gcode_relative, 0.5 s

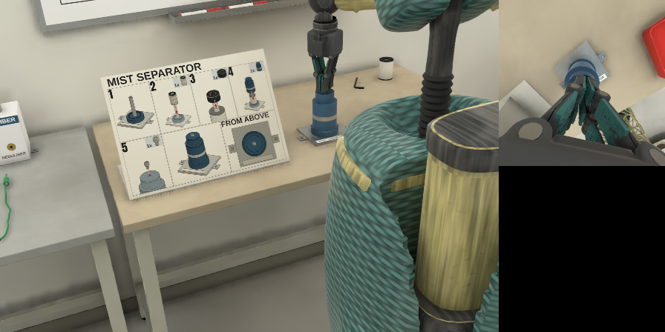R 676 -136 152, 1 0 -100, -80 -60 -1, 3. Base. Camera -585 515 700, 83 -27 -49, -35 -94 -6

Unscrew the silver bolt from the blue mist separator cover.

G91 G1 X-1.0 Y-0.7 Z0.1 A-0.5 B0.6 C56.0 S0.0
